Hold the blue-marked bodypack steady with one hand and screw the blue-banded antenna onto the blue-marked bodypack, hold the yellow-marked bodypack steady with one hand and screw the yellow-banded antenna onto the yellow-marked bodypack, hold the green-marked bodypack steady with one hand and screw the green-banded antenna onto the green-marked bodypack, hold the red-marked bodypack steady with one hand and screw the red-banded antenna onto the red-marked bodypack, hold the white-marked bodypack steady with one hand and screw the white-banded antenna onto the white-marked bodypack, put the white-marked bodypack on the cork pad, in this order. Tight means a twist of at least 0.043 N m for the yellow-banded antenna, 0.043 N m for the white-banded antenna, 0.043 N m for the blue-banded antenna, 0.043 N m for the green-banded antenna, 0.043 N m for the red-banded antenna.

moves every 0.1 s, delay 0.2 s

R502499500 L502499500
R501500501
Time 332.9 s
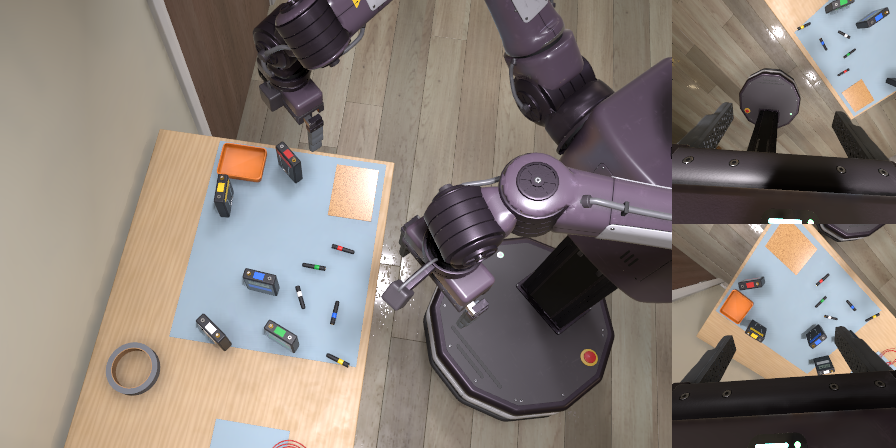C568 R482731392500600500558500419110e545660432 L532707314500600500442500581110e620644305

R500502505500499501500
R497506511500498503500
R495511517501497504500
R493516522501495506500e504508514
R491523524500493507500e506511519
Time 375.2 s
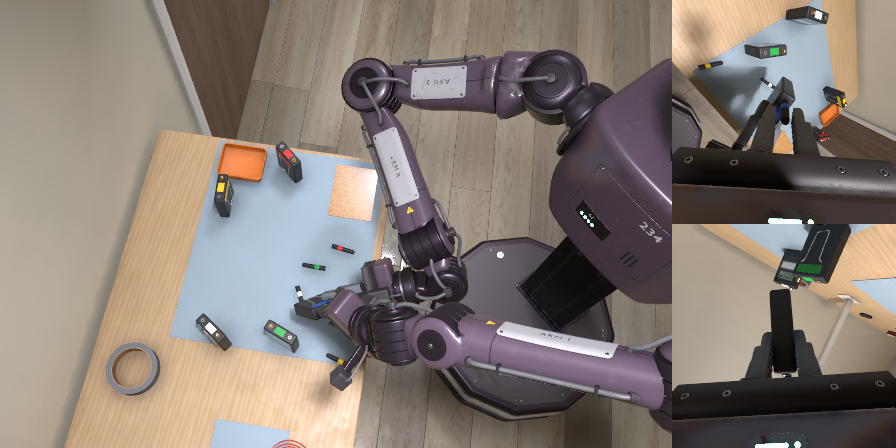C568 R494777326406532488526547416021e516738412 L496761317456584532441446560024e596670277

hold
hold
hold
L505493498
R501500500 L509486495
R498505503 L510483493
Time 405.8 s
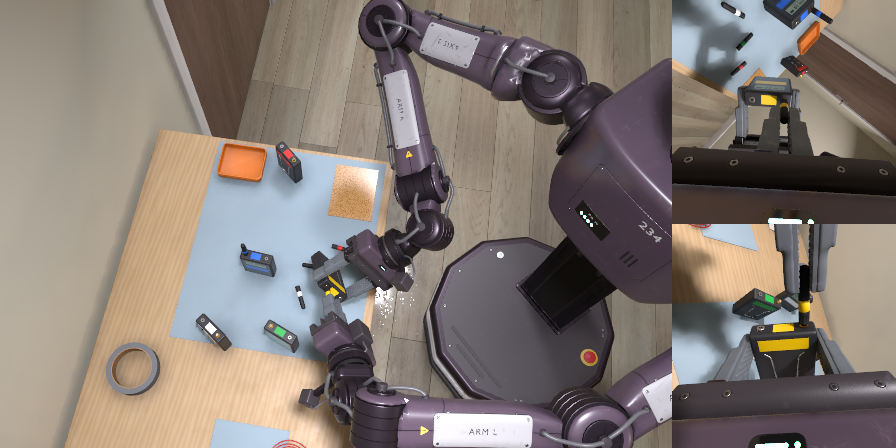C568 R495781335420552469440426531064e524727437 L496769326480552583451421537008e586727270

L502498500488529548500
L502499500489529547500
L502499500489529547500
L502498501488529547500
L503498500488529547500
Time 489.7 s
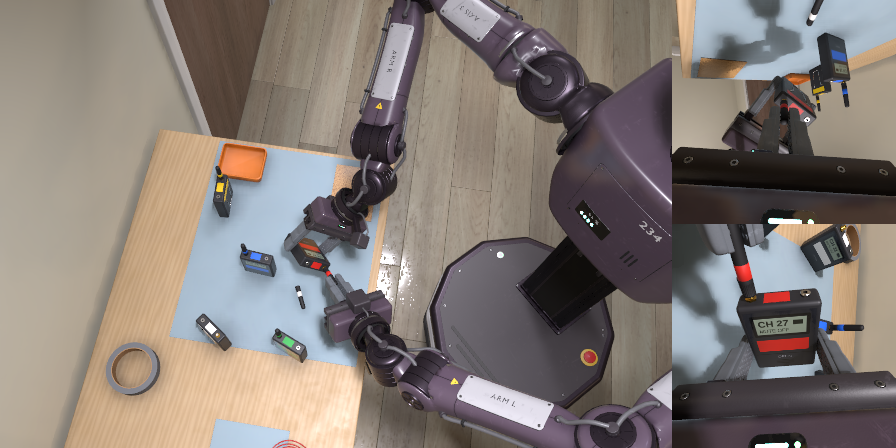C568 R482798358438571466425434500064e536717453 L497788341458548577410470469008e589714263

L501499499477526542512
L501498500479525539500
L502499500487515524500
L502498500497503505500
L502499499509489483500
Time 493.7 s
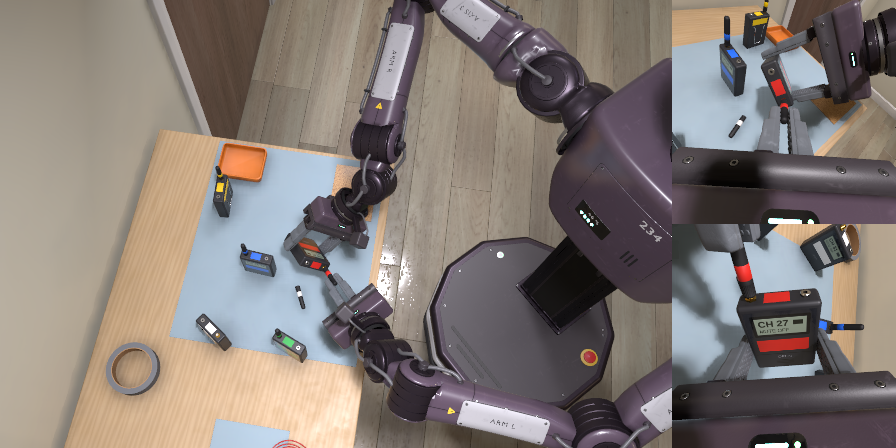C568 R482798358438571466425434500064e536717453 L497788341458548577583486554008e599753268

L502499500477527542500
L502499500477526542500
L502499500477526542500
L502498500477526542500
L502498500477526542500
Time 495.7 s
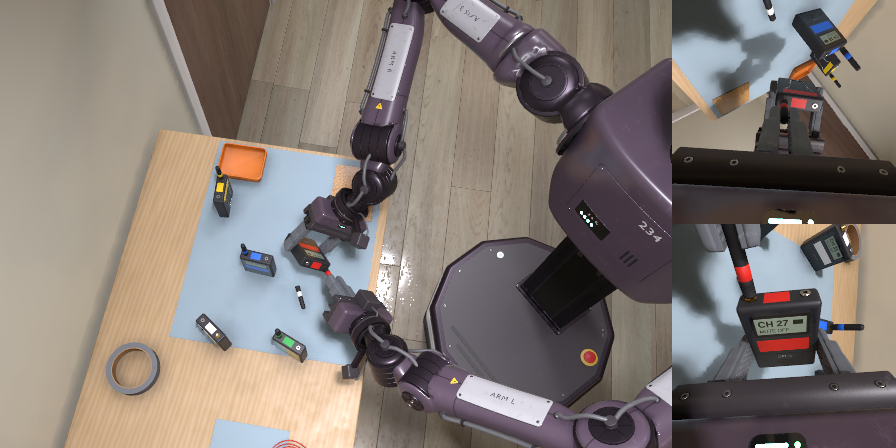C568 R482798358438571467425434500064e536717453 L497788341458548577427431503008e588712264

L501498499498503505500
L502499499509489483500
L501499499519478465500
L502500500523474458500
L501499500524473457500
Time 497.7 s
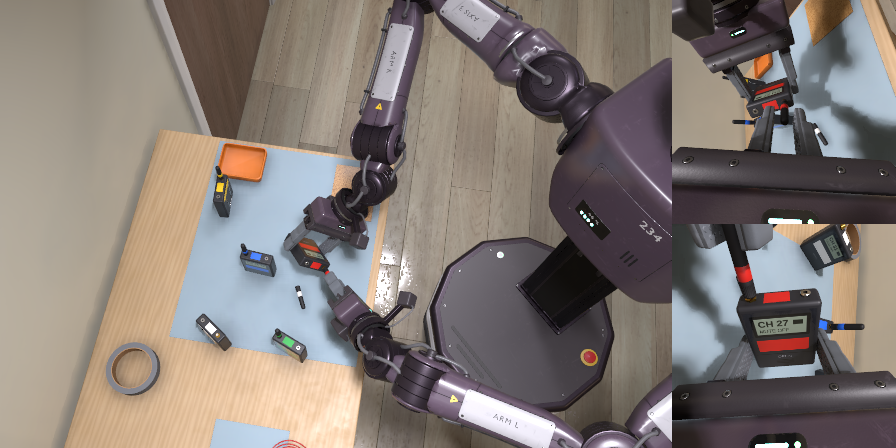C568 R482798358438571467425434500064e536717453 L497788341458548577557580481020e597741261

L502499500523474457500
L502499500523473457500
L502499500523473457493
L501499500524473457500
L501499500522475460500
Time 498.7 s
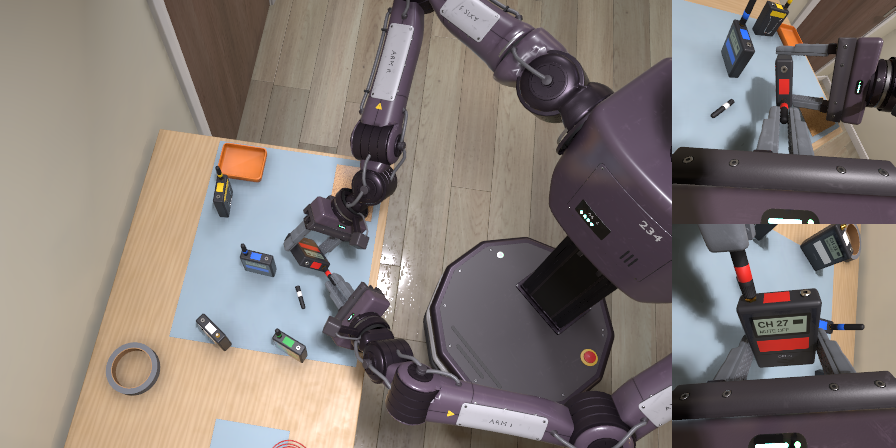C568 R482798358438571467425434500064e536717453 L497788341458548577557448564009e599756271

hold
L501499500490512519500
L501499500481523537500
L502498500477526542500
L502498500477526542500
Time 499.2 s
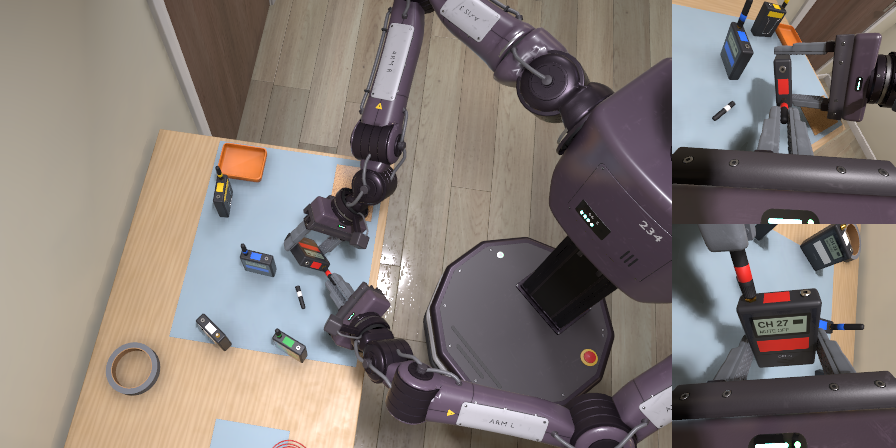C568 R482798358438571467425434500064e536717453 L497788341458548577567459562008e599755270

L502498501477526542500
L502499501477526542500
L502499500477526542500
L502499500477526542500
L502499500477526542500
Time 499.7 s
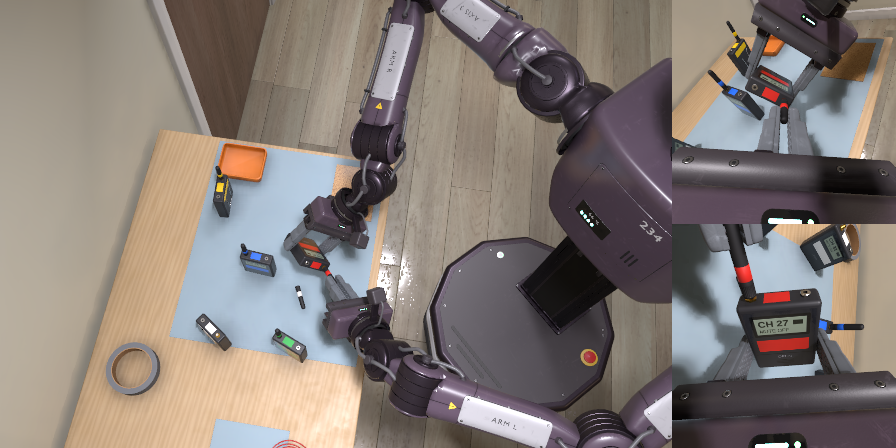C568 R482798358438571467425434500064e536717453 L497788341458548577587546519008e598747264

L502499500477526542500e494477493
L502499501477526542500
L502499500477526542500
L502499500477527542500
L502499500477526542500
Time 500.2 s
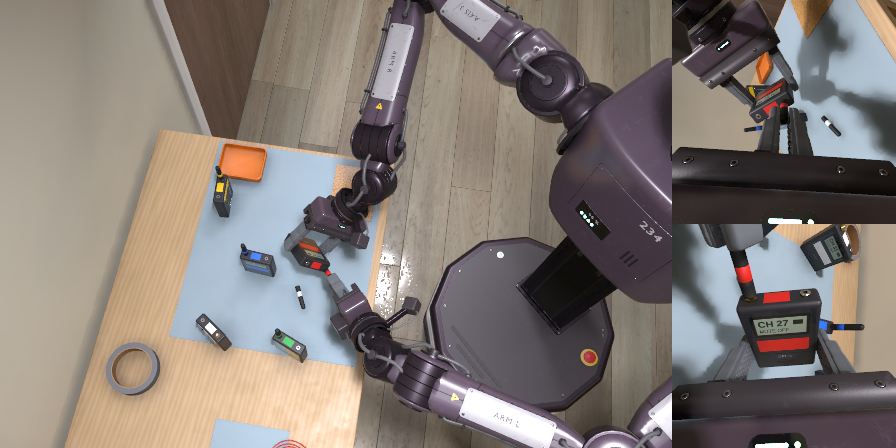C568 R482798358438571467425434500064e536717453 L497788341458548577521588457008e596736259

L501499500477526542500
L502499500477526542500
L502499501477526542500
L502499500477526542500
L502499500477526542500
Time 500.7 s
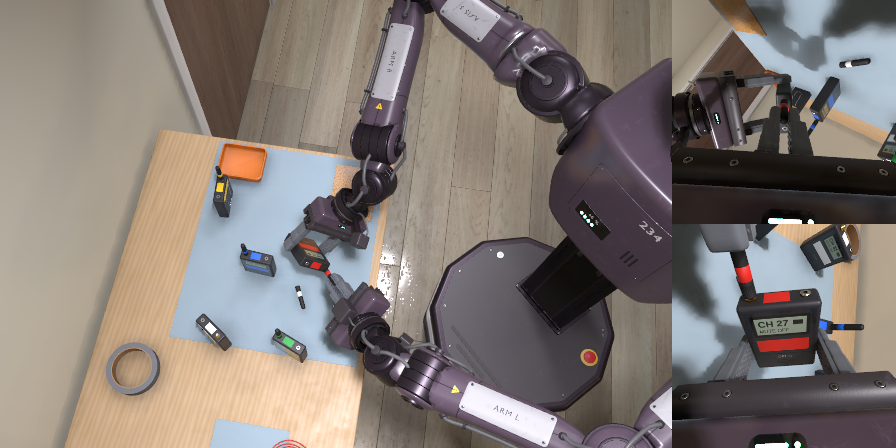C568 R482798358438571467425434500064e536717453 L497788341458548577434542438008e593726259

L502499500477526541500
L501499500477526541500
L501499500477526542512
L502499500477526542500
L502499500478525539500
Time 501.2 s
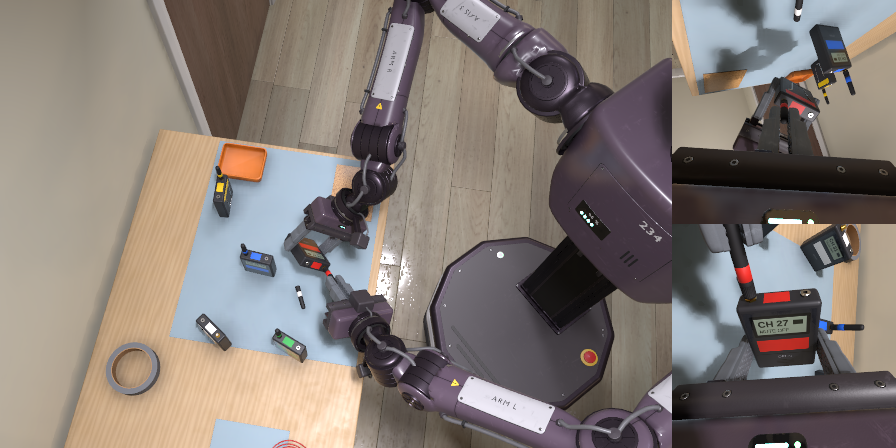C568 R482798358438571467425434500064e536717453 L497788341458548577413454481008e589716262

L502499500487515524500
L501499499497503505500
L502499500509489482500
L501499500520478464500
L502499499524473457500
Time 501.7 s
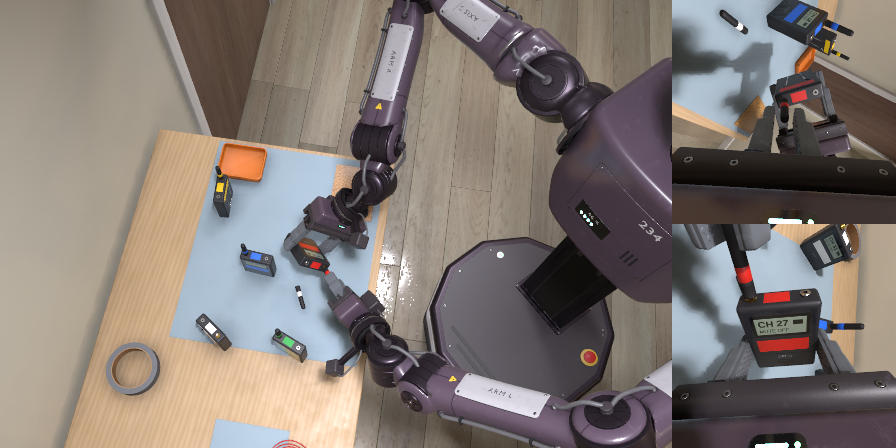C568 R482798358438571467425434501064e536717453 L497788341458548577449417524020e587710266

L501499499524472456500
L501499500524472456500
L502499500524472456500e504517496
L502498500524473456500
L501498499524473456500
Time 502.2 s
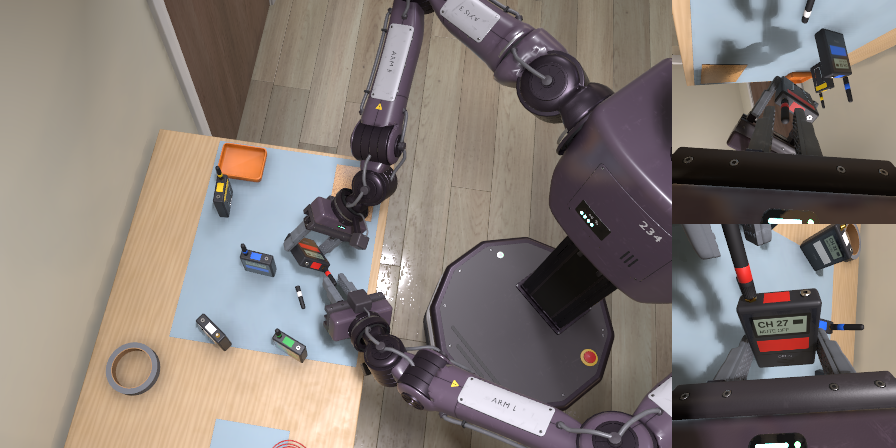C568 R482798358438571467425434500064e536717453 L497788341458548577409481463020e591719260

L501500499524472456500
L502499500524472456500
L502499500524473456500
L501499500524473456500
L501499500524473456500
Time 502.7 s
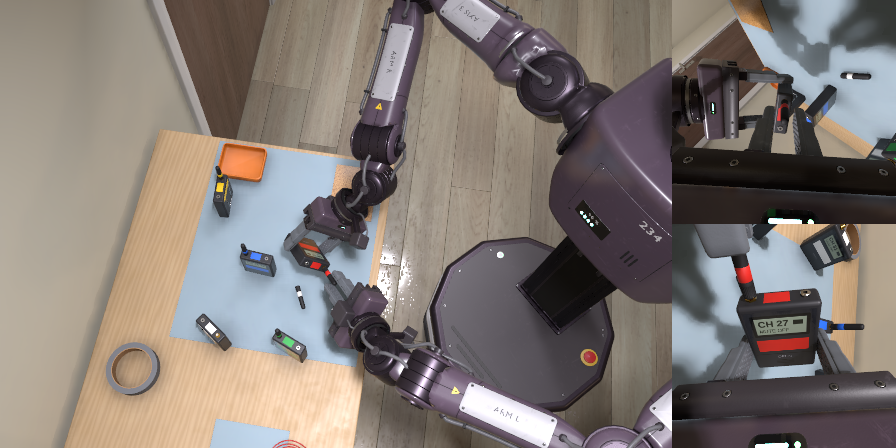C568 R482798358438571467425434500064e536717453 L497788341458548577462568437020e594730258

L502499500524472456500
L502499501524472456500
L502499500524473456500
L501499500524473456500
L501499500524473456500
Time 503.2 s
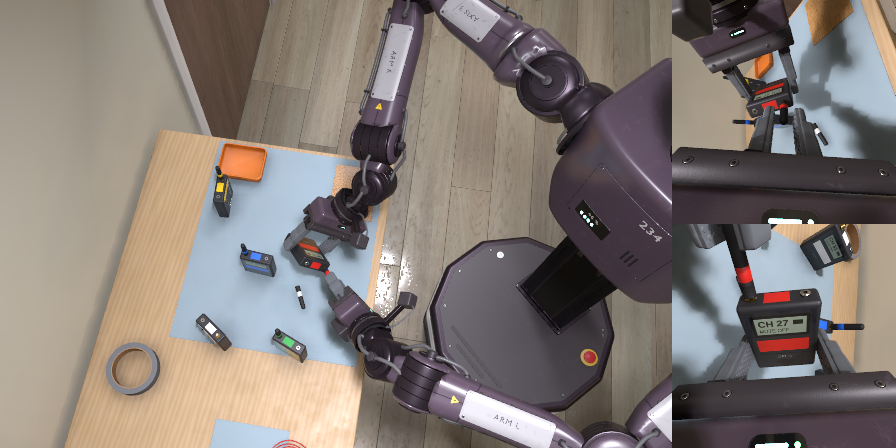C568 R482798358438571467425434500064e536717453 L497788341458548577557580481020e597742261

L502499500524473456500
L502499500524473456500e500512512
L501499500524473456500
L501499500524472456493
L502499500524472456500
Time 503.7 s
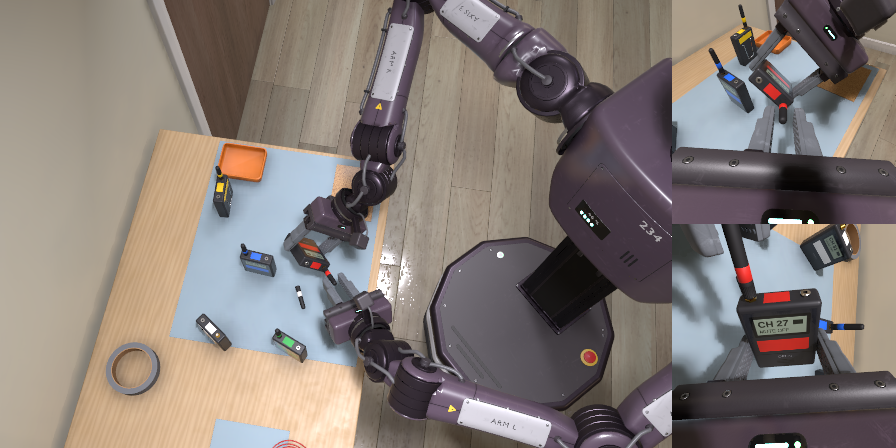C568 R482798358438571467425434500064e536717453 L497788341458548577589505545020e599751267

L502499500522475459500
L502499500514485475500
L501499500505495492495
hold
L502498501500500500497
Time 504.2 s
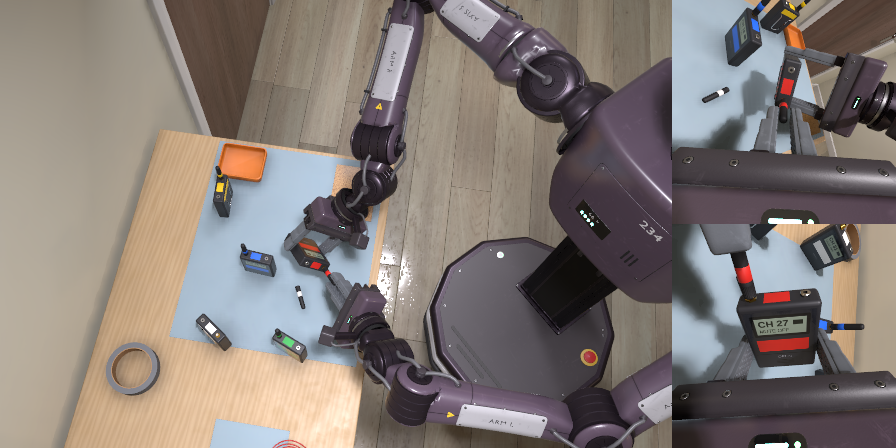C568 R482798358438571467425434500064e536717453 L497788341458548577538432563013e600757273

hold
hold
L502499500
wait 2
L501499500490512519500
L501499501479524538500
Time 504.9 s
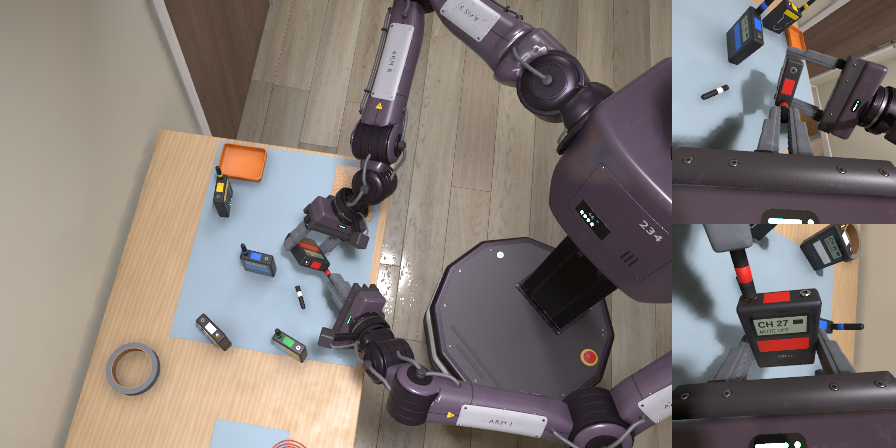C568 R482798358438571467425434501064e536717453 L497788341458548577536431563008e600758274

L502498500476528545500
L502498500476528545500
L502499501476527544500
L502499501476527544500e495481487
L502499501476528545500
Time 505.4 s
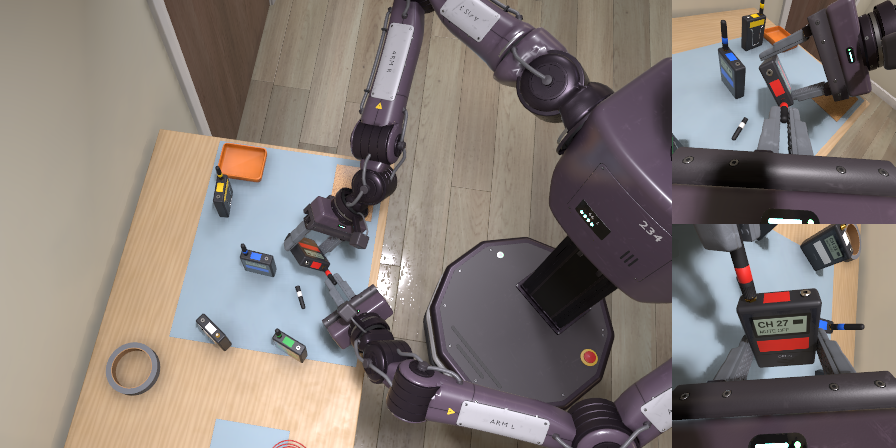C568 R482798358438571467425434500064e536716453 L497788341458548577586492551008e599752268

L502498500476528545500
L501498500476527544500
L501499501476527544500
L502499501476527544500
L502499500476527545500
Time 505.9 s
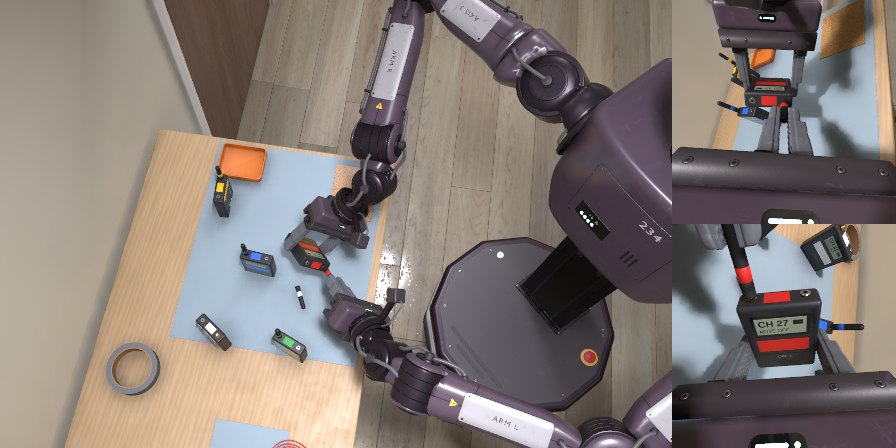C568 R482798358438571467425434500064e536717453 L497788341458548577566574490008e597742261

L502499500476528545500
L502499500475528544500
L502499501475527544500
L502499501476527545500
L502499501476528545500
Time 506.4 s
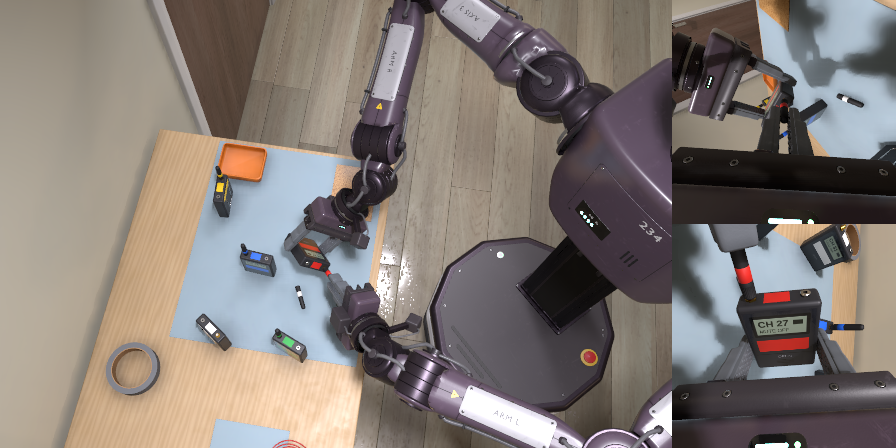C568 R482798358438571467425434500064e536717453 L497788341458548577474575439008e595731259

L501498500476528544500e490477507
L501498500476528544500
L501499501476528544500
L502499501476528544500
L502499500476528544517
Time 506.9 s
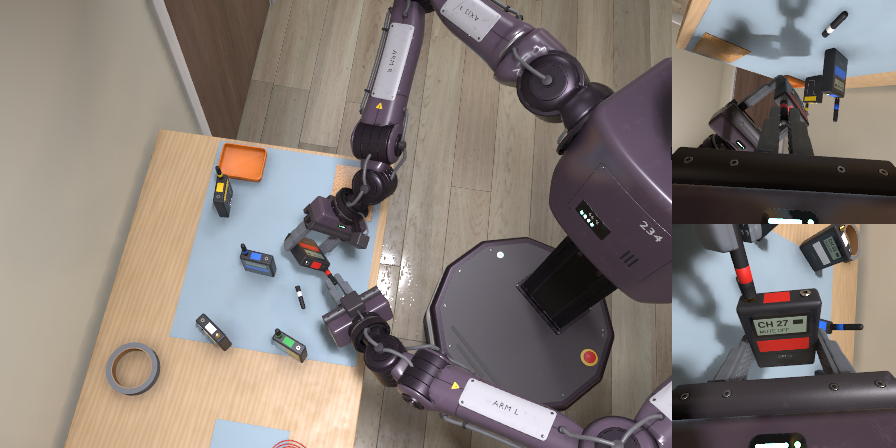C568 R482798358438571467425434501064e536716453 L497788341458548577411494455009e591720260

L502499500476528545500
L501499500478526542500
L501499500486516526500
L501499499
hold
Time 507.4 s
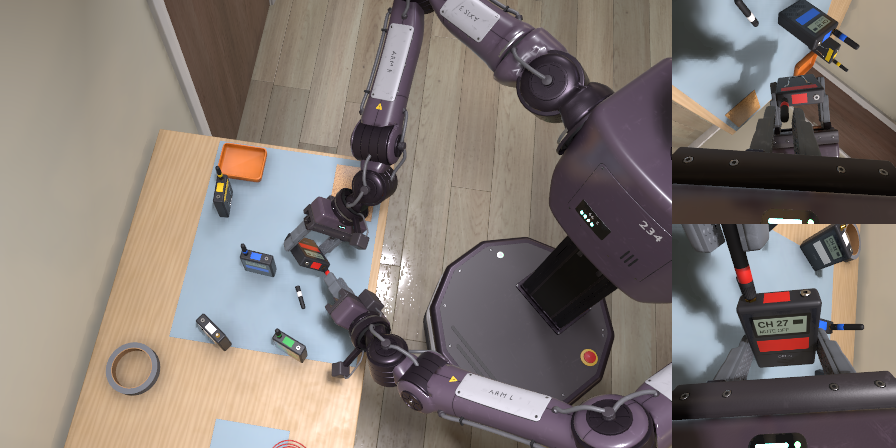C568 R482798358438571467425434500064e536717453 L497788341458548577444420519025e587710266

hold
hold
hold
L505495494
R501499501 L508492488
R499501506499500500500 L509490485
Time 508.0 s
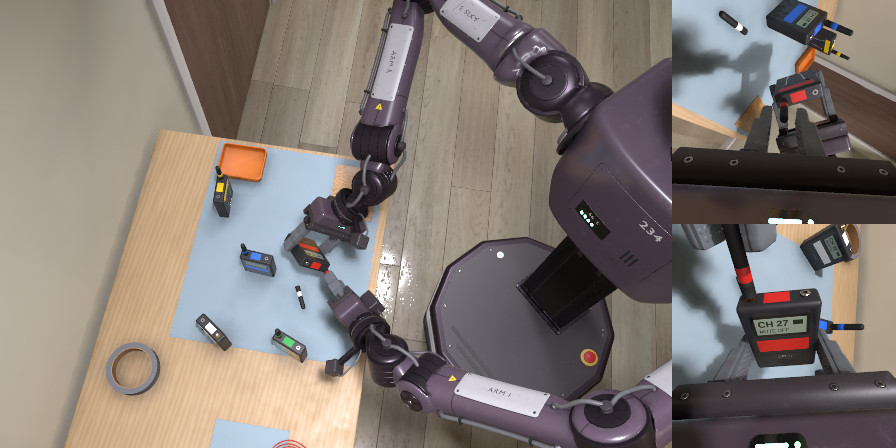C568 R482798358438571467425434500064e536717453 L497788341458548577450417525026e587710266

R496505514497502500500 L509491487
R493507529488507499500 L506494492
R491507543479512498500 L503498498
R491505550474515498500
R492504549472515497500
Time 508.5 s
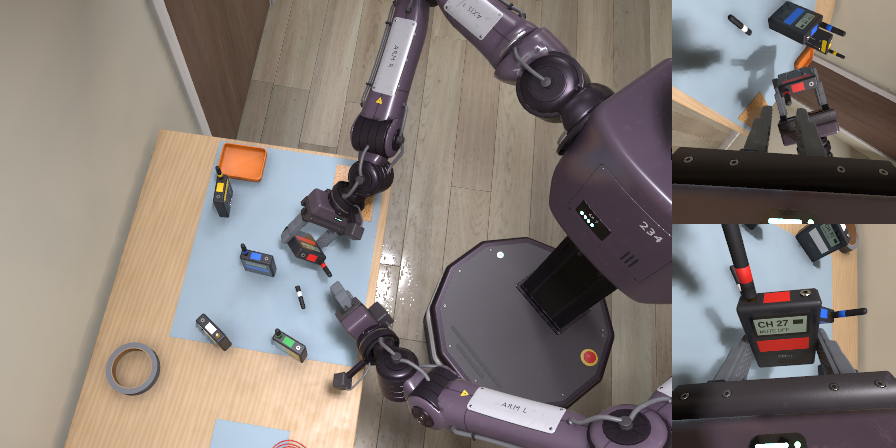C568 R479800365437569464424436510064e540713456 L500784335458548577450417525026e590705261

R493504548471514496500
R493505547471513495500
R493507547471512495500
R494509547471511494500
R495513543473509494500
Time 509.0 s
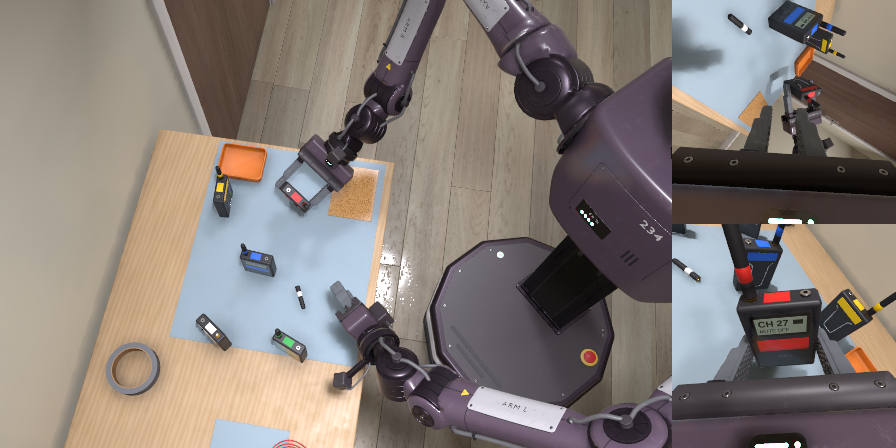C568 R475804392430552450429461559064e548705461 L500784335458548577450417525026e590705261

R496516535477507494500
R498517520486504496500
R500516506494502499500
R501511501
R501505500500500501518
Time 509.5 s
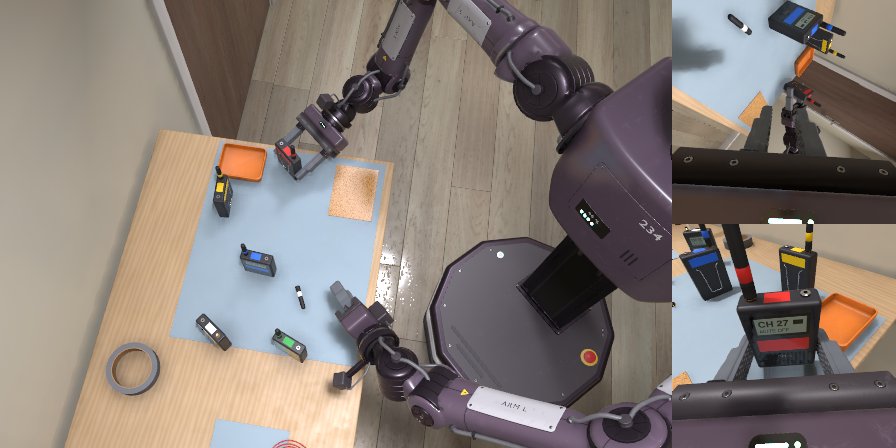C568 R472812412427536441437499578064e542716457 L500784335458548577450417525026e590705261

R501501500
hold
hold
hold
hold
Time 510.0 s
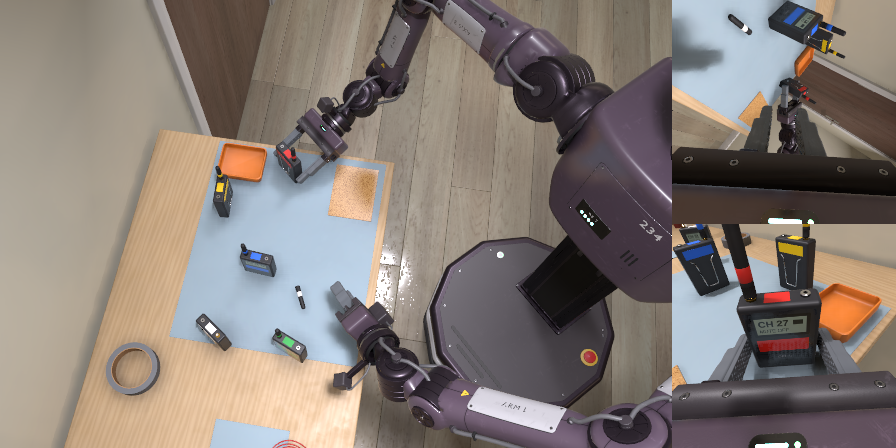C568 R472816413427534441437500578078e540720455 L500784335458548577450417525026e590705261

hold
hold
R505497503 L502500499504495494500
R510493507 L502502497510488486500
R518488513 L502504494516481478500
R525483517499501498460 L502504493520477472500
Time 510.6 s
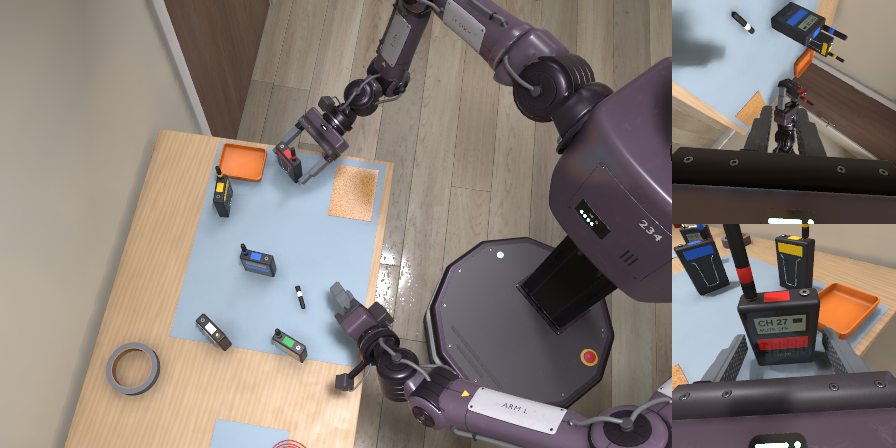C568 R473815414427534441437500578082e540719456 L500785335457548577443420518026e590706261

R529480509496505489460e521466514 L502505493522475470500
R528479495493509480460e531457516 L502505494523475470500
R520483477491513474500 L502505493525476470500
R512489465490515470500 L502505492526476471500e512524491
R505493458490517470460 L501506492526477471500e513522492
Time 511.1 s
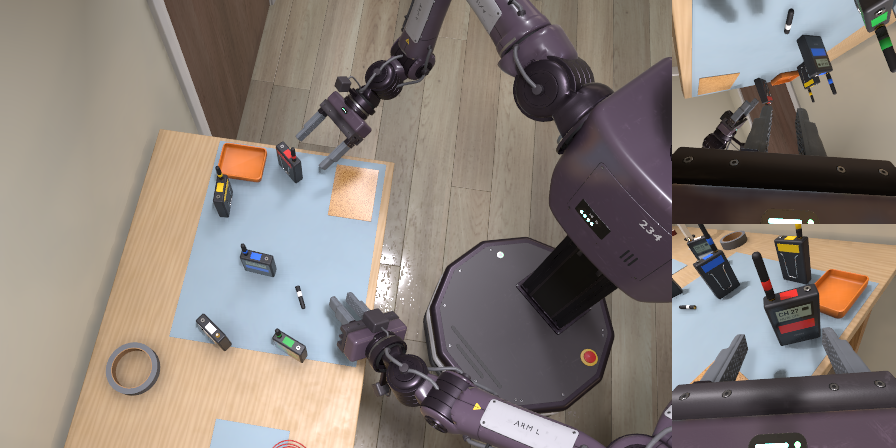C568 R486806416429546446448518584080e549704462 L501788331448543574415465460026e597716253

R502495457492519471467 L501506493527478471500e511524495
R501496457493521472500 L501506494528478472500
R500496457494523473500 L502505494528478472500
R499497456495524474500 L503505493529478472500
R498498457497525475500 L502505493530479473500
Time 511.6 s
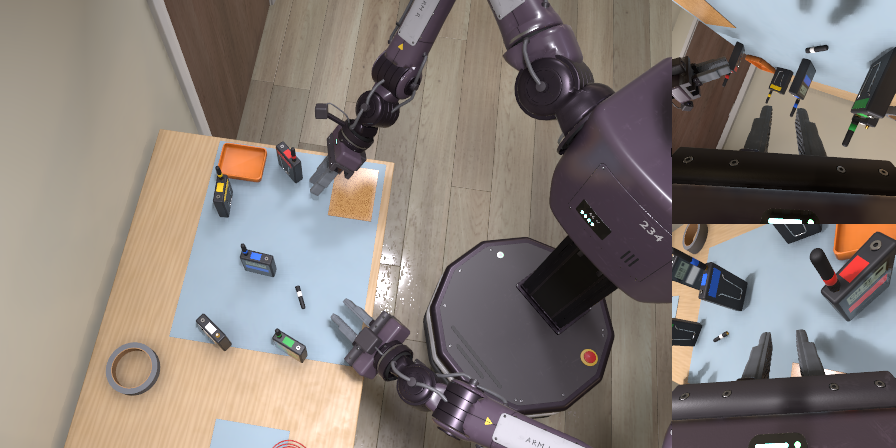C568 R487803393444572459500549587025e557696464 L501791327439537570442539428026e604730248

R498499457498526476500 L502505493531480474500
R497499456499528478500 L501505493530481475500
R496500455501529479500 L502503495523486482500
R496501455502529480500 L502502497514492489500
R497502454504530482500e454531430 L501500498507496495500
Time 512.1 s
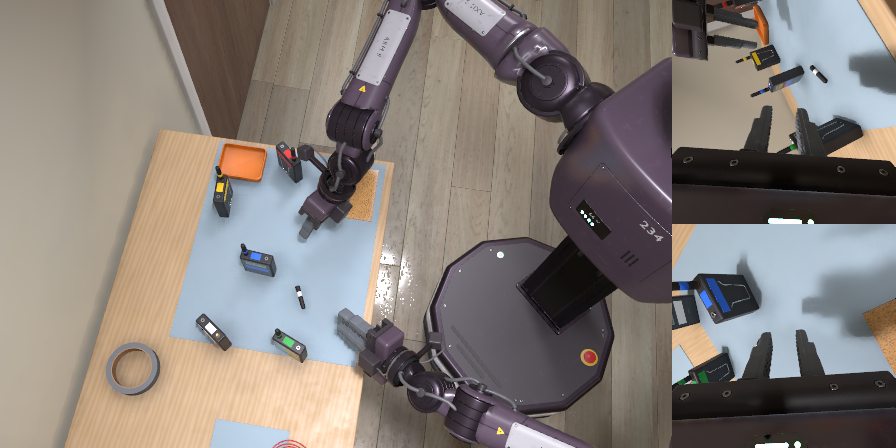C568 R484802368465591477561541568025e537715454 L501795324431532564500589455026e613744248

R498504456505529483500e461515426 L501499500
R499504468504521488500e475503444
R500504482503512494500e486497463
R501503493502506497500
hold
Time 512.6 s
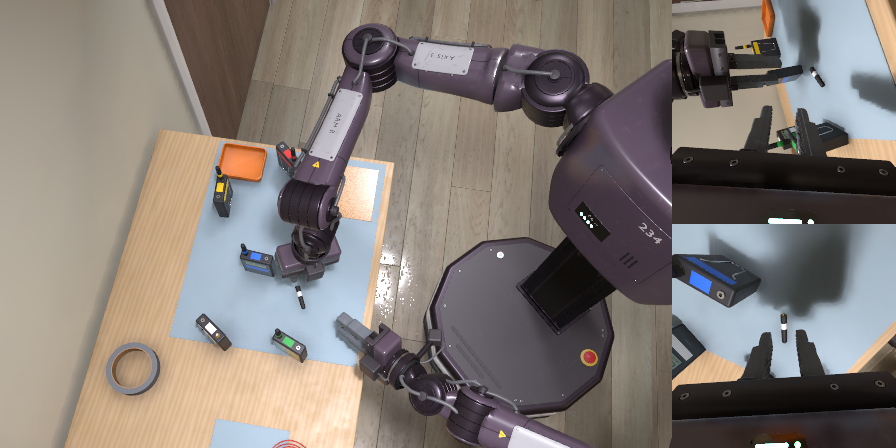C568 R482804347485599495593515532025e516727421 L501795323429531564509593464026e616747248

hold
hold
hold
hold
R500509499e499500496
R499519499500501501500e498499493 L502499500
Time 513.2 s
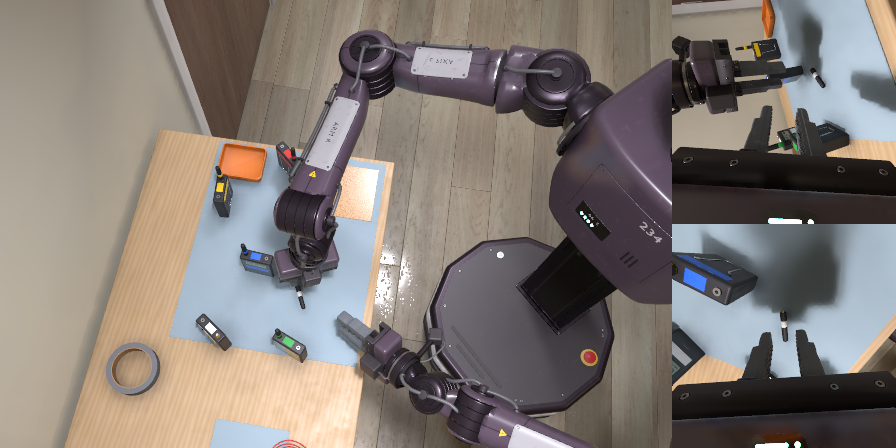C568 R482805346487599496595513529025e514726417 L501795323429531564508593464026e616747248

R498525498
R497527498
R498525499
R499519500
R500512500
